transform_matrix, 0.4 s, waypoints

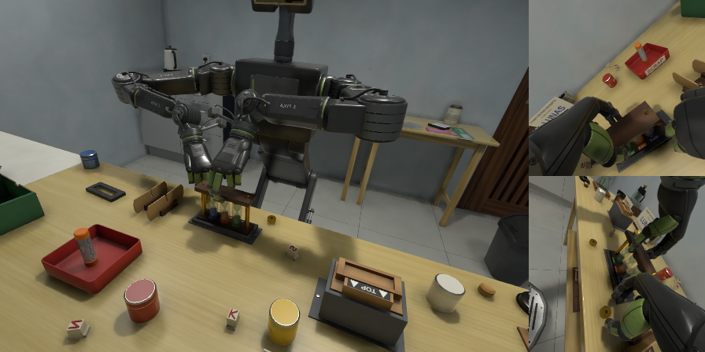R 347 -106 51, 0 0 -100, 63 77 0, 36, tips 15 21 125, 24 72 126, 6 72 125, -10 40 66, -22 39 60. L 425 4 115, -2 1 -100, -100 6 2, 45, tips 15 -15 125, 24 -76 126, 6 -75 125, -10 -43 56, -22 -42 51. Base. Camera 912 278 466, -83 -29 -48, -37 93 7
right matrix: -0.773 0.634 -0.003 0.347 0.634 0.773 0.000 -0.106 0.003 -0.002 -1.000 0.051; gripper: 0.036; thumb: 0.015 0.021 0.125; index: 0.024 0.072 0.126; middle: 0.006 0.072 0.125; ring: -0.010 0.040 0.066; little: -0.022 0.039 0.060
left matrix: -0.057 -0.998 -0.019 0.425 -0.998 0.056 0.010 0.004 -0.009 0.019 -1.000 0.115; gripper: 0.045; thumb: 0.015 -0.015 0.125; index: 0.024 -0.076 0.126; middle: 0.006 -0.075 0.125; ring: -0.010 -0.043 0.056; little: -0.022 -0.042 0.051
base: 0.000 0.000 0.000

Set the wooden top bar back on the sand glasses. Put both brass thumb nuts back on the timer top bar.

right matrix: -0.773 0.634 -0.003 0.347 0.634 0.773 0.000 -0.106 0.002 -0.002 -1.000 0.051; gripper: 0.035; index: 0.023 0.072 0.126; middle: 0.006 0.071 0.125
left matrix: -0.167 -0.986 -0.021 0.408 -0.986 0.167 0.003 0.031 0.001 0.021 -1.000 0.156; gripper: 0.038; thumb: 0.015 -0.021 0.124; index: 0.024 -0.072 0.125; middle: 0.006 -0.072 0.125; ring: -0.010 -0.040 0.066; little: -0.021 -0.039 0.059
